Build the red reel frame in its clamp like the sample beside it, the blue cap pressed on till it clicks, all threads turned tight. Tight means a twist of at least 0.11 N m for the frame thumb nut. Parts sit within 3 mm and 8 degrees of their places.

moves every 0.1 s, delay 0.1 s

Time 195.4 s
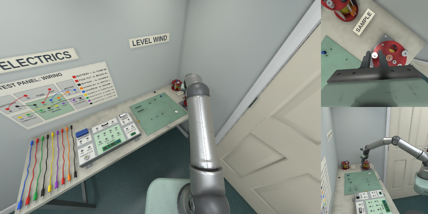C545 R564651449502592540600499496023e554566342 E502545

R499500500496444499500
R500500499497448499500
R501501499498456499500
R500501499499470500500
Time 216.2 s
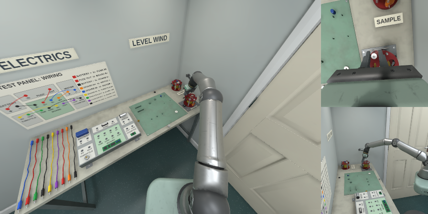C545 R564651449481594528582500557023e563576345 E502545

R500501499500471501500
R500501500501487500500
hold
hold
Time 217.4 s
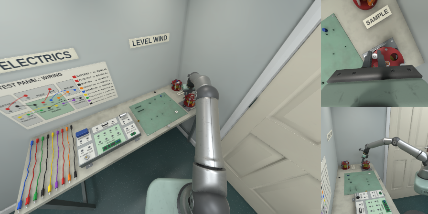C545 R564652449498594534600500506016e556571344 E502545

R503499500500554500500
R502499499500554500500
R501499499500552500500
R500499500500546500500
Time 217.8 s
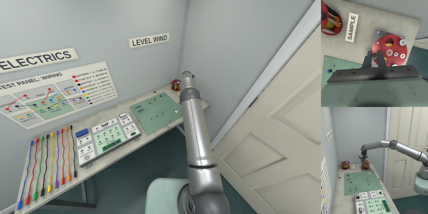C545 R566652449526594522566500425017e538580348 E502545

R499500500501537500500
R498500501501521500500
hold
hold
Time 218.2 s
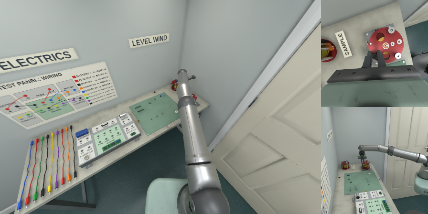C545 R566651448533594511535499406015e540593351 E502545

hold
R496500503501486501510
R496500503501472501508
R496500503500462501500
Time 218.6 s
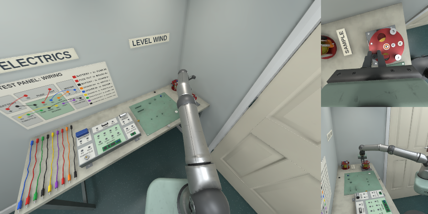C545 R566651449531594516548500412025e539589351 E502545

R498501501500456501500
R498500501500454501500
R497500500500454500500
R498500500500454500500
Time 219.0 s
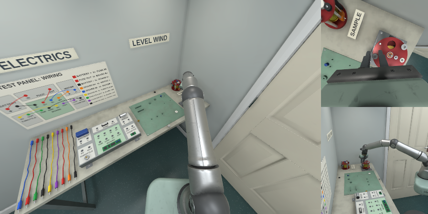C545 R565652449514594531591500459023e542573345 E502545

R498500500500453500500
R499500500500453500500
R499500500500455500500
R499500500500460501500
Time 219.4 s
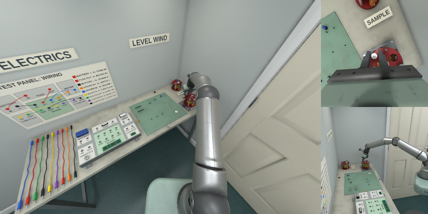C545 R564651449488594532593499536023e560572344 E502545

R499500500500468501500
R500500500500482500500
R500500499500494499477
hold
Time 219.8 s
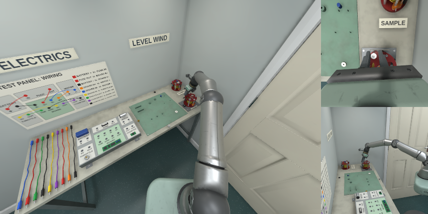C545 R564651449478594527578500563023e565579345 E502545

hold
R503500502500501500500
R503500502500503500500
R503500502500513500500
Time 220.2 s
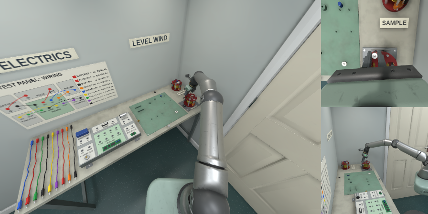C545 R563652449478594526578501562016e565579346 E502545

R503500502501526499500
R504500502501537499500
R504500502500544500500
R504500501500547500500
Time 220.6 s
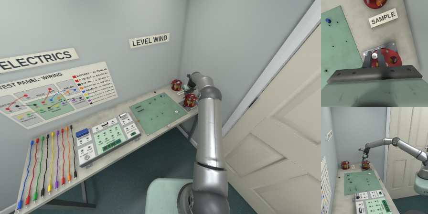C545 R564652449494594534599500516016e557571344 E502545

R503500500500546500500
R502500499500534500500
R501500500500522500500
R501500500500517500500
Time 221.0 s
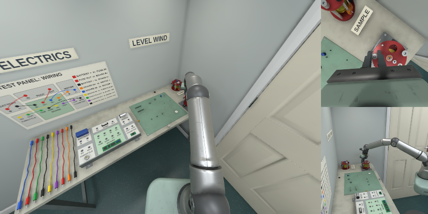C545 R565652449512594532593500464016e545571344 E502545

R500500500500515500500
R500500500500515500500
R500500499500518501500
R500500499500529501500
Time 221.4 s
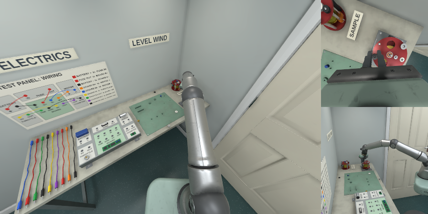C545 R566652449519594529584500446016e542574345 E502545

R499500498500538500500
R498500498500530499500
R496500499500518500500
R495501499500511501500
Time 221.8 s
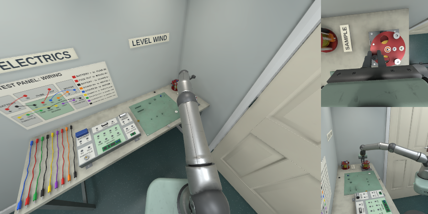C545 R567651449531593518551499414015e538585349 E502545

R494501499500510502500
R494501500500510502500
R493501500500509502500
R493501500500505502500
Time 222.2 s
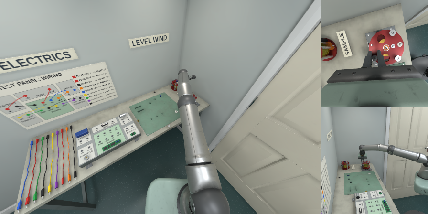C545 R567651449533594513539500408015e539590351 E502545

hold
hold
R499500500500500500500
hold
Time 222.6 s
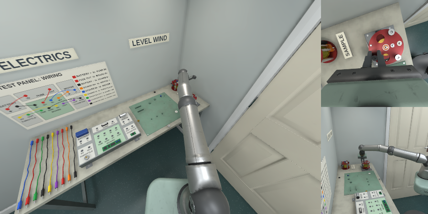C545 R568651449533594512536500407015e541592351 E502545

hold
hold
R500500500500500500500
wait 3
R500500500500500500510
R498500500500500501509
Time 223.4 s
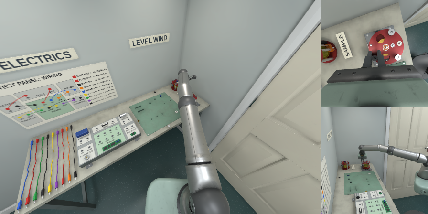C545 R568651449533593512536500407015e541592351 E502545

R494500500
R493495501500500501500
R496486501
R498486496500497501500
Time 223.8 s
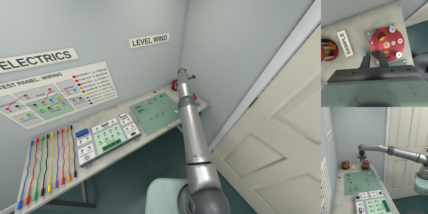C545 R566650449532594512536500407024e541592351 E502545

R493494489499492502500
R488500483499489502500
R489502482499489502500
R488502479500487503500
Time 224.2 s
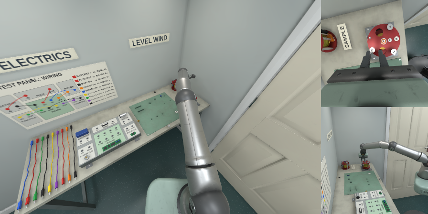C545 R563647444528595515547500412024e535579347 E502545

R482506472500480503500
R476510463500475503506
R473512458501472503500
R473513456502471503500
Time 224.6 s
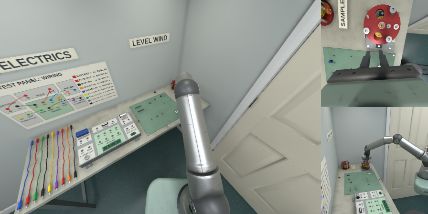C545 R553651428515596525577504436030e532554333 E502545

R473512455503471502500
R473512456504471501500
R473512456505471501500
R473511456506471500500
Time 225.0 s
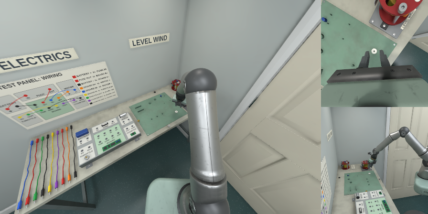C545 R542656411502594534595509470030e536542324 E502545

R473510456508472499500
R473510456509472498500
R474509457509473498500
R476509459510475498500
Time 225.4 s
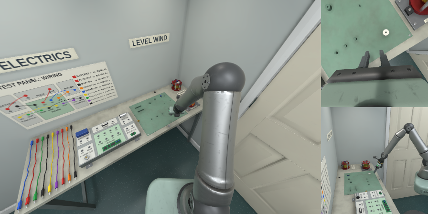C545 R530660391487589544599507514030e547534315 E502545

R480510466509480498500
R485511475507485498500
R492513486503492499500
R498513495501497500500
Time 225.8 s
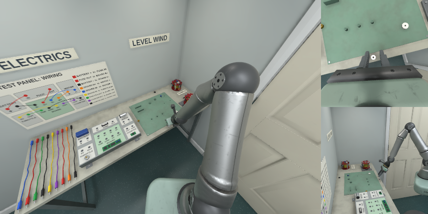C545 R522665378477584550591500542030e554534314 E502545

R500508500
hold
hold
hold
hold
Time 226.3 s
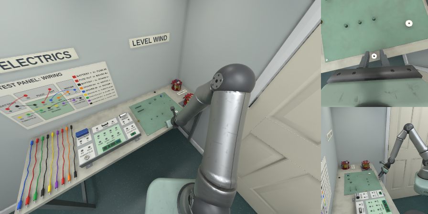C545 R522667377477584550591500542030e555536316 E502545

hold
R499500501
hold
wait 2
R500508499
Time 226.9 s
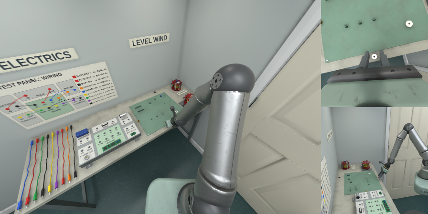C545 R522667378477584550591500542030e555536316 E502545

R500515499
R500516500
R500512500
R500506500
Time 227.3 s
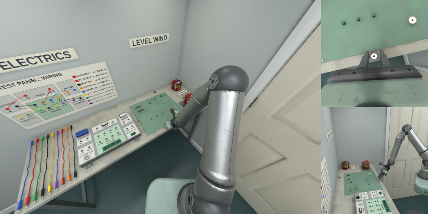C545 R522673377477584550591500542030e554540321 E502545

hold
hold
R500500500500500499470
hold
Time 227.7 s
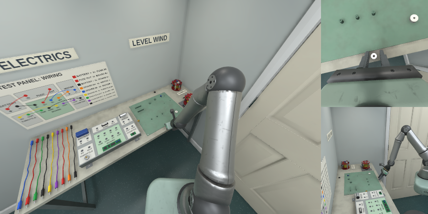C545 R522674377477584550591500542030e554540321 E502545

hold
hold
hold
hold
R500491500
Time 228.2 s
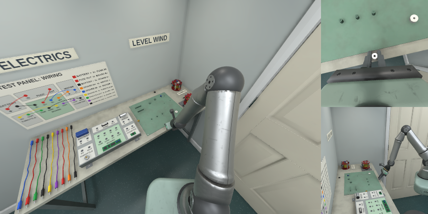C545 R522674377477584550591499542015e553540321 E502545

R501481502
R508476512
R516476525499499501500
R523478534499497501500
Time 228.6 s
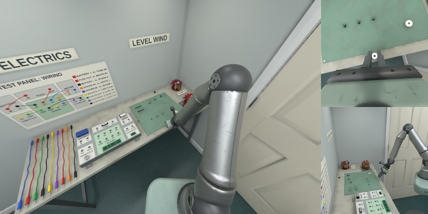C545 R523667380477584550591499542015e555536316 E502545

R526481540500497500500
R527484542501497500500
R527484543501497500500
R529485543500498500500
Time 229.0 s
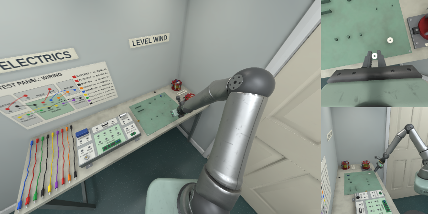C545 R536657399475584548588500547015e573540316 E502545

R528486542500498500500
R527486542501497500500
R528486543501497500500
R528487543500497500500
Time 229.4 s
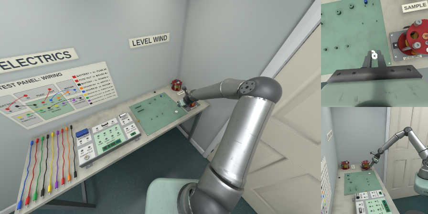C545 R548651418473584547586500550015e585550320 E502545

R527488543500498500500
R528488543501498500500
R527488543501497500500
R528489543501497500500
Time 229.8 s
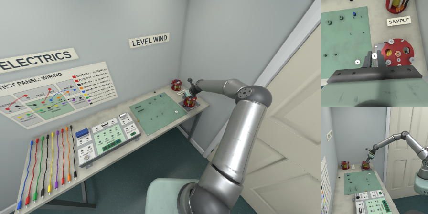C545 R560645437471584546584500554015e589564328 E502545

R526491541501498500500
R522496535501499500500
R517500527501499500500
R510506515
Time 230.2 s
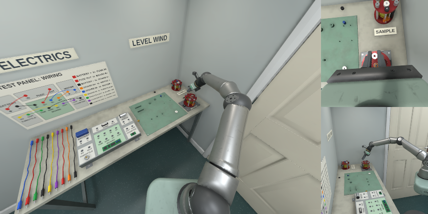C545 R569643452469584545582500557015e587577336 E502545

R504509505
R501506500
hold
R500500500
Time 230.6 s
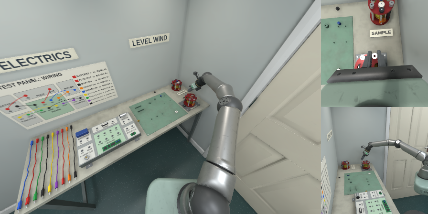C545 R572646455469584545582500557015e585583340 E502545

hold
R499501500
R499504499
R499508498
R500509498
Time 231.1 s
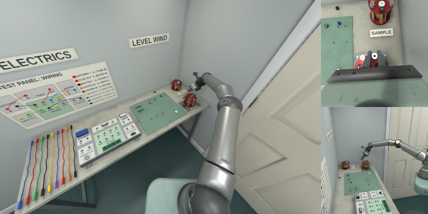C545 R572647455469584545582500557015e586583339 E502545

R500508499
R500506500
R500505500
hold
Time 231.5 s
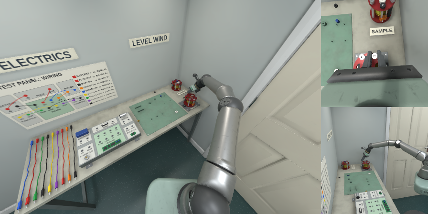C545 R572650455469584545582500557015e586584339 E502545

R500500501
hold
hold
R500500502500515499500
R501501503500530499500
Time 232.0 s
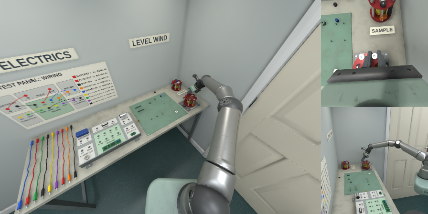C545 R572651455469584545582500557015e586584340 E502545

R501501503500540500500
R501502502500546500500
R502502502500548500500
R502502502500548501500
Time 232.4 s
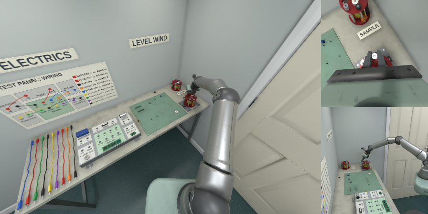C545 R573651455504584554600499494015e564567341 E502545

R503501502500550501500
R503501502501552500500
R502500502502546500500
R501500503502534500500
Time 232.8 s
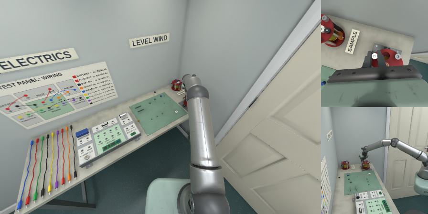C545 R574651455537585539575498434015e544574346 E502545

R500500503502526499500
R499500503502516499500
R499500504502505500510
R499500504502493501508
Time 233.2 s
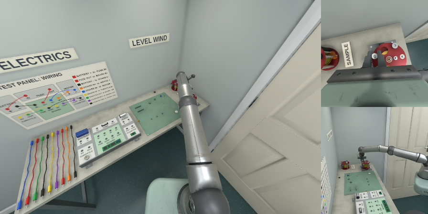C545 R575651454550584521542498409015e541593351 E502545

R499500502501483500500
R498498500501477500500
R499499500500467501500e516452484
R499500500500457501500
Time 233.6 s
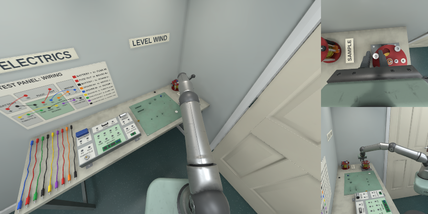C545 R574651455542584535565499424024e543575346 E502545

R498500500500452501500
R496501501500451501500
R497500501500450501500
R498499501500450500500
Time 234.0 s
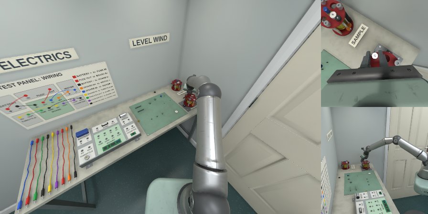C545 R573651455513584552597500477023e560566341 E502545

R499498501500450500500
R500499500500451501500
R501500499500458502500
R501501499500467501500
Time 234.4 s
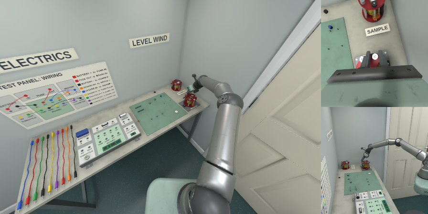C545 R571650455474584547587499550023e584581339 E502545

R500501499500479501500
R500502499500492501477
R501501500500507500500
R503500503501521499500
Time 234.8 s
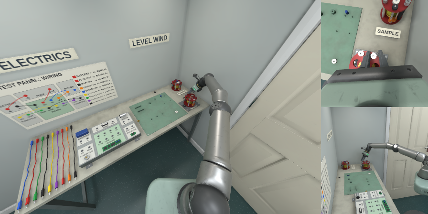C545 R571650455459584536566501575017e583593344 E502545

R503500503500533499500
R503501502500543499500
R504501501500548500500
R503502500500549500500
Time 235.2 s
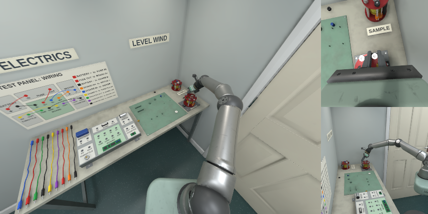C545 R572651455479584550592500539016e583577339 E502545

R503502500500549500500e437478509
R503502499500549501500
R503501499500549501500
R503501499500550501500
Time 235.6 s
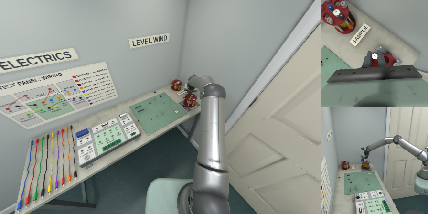C545 R573651455518584551594499467016e557567342 E502545

R502500499501546500500
R500500500502538500500
R499500500502528500500
R499500501501515500500
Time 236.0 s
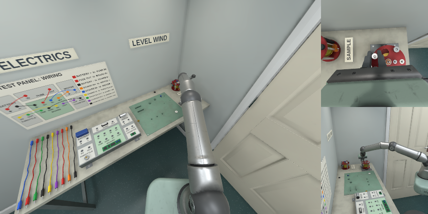C545 R574651454548584526549499413016e541589350 E502545

R498500502501501500510
R498500503501486501507
R499500502501474501500
R500499501501463501500
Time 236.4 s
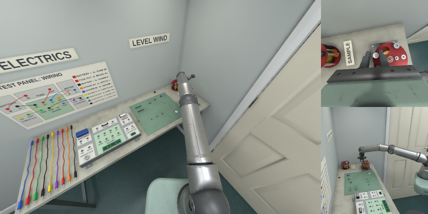C545 R574651454547584527550499414024e541586350 E502545

R499501501500455500500
R499501500500451500500
R498500500500450500500
R497499501500450501500
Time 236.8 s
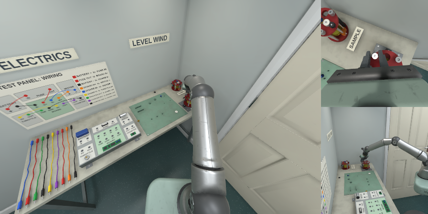C545 R573651455521584550592499461023e554567342 E502545

R497499501500451501500
R499499501500451501500
R500499500500452501500
R502500499500459501500
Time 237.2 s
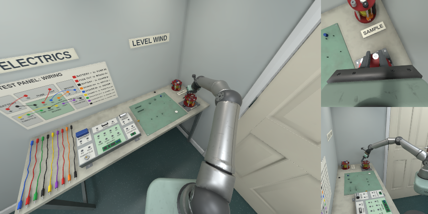C545 R571650455477584549590499543023e584581340 E502545

R501501499500467501500
R500501498500480501500
R500502499500492500500
R501500499
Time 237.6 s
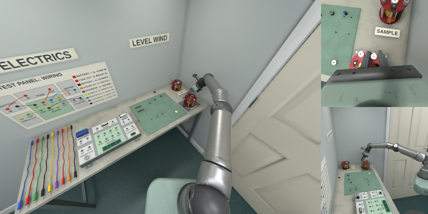C545 R572651454459584536566500575023e582595344 E502545

R500501500500500500500
R501500500500502500477
R500499501500511500500
R503499503500522500500
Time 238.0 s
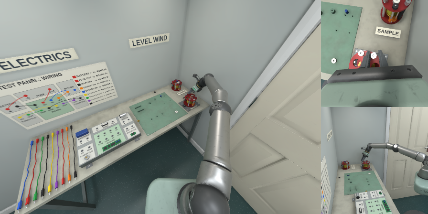C545 R571651454459584535565500576016e582595344 E502545

R503500503500533500500
R503500503500543499500
R503501502500548499500
R503501501500548500500
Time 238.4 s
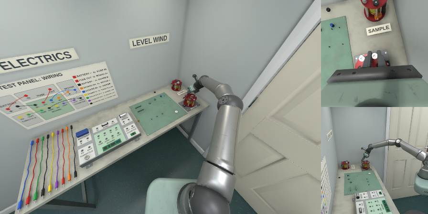C545 R572651455485584551596500529015e577572339 E502545

R503501500500548500500e436479508
R503501500500549500500
R503501500501550500500
R502500500501550500500
